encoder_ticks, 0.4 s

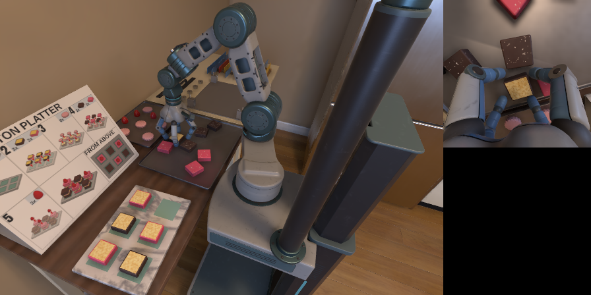R joints 72 -71 18 121 0 42 -25, 439 -168 27, -1 0 -100, 92 40 -1, 70, tips 0 -44 158, 45 0 158, 0 45 158, -45 0 158. Torso joints 578. Base. Camera 19 500 645, 24 -72 -66, -93 -36 5
2872,1242,2247,3422,2050,2527,1761,70,0,-44,158,45,0,158,0,45,158,-45,0,158,578,0,0,2048

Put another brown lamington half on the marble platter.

2872,1242,2251,3424,2050,2520,1760,53,0,-36,158,37,0,158,0,35,158,-37,0,158,578,0,0,2048
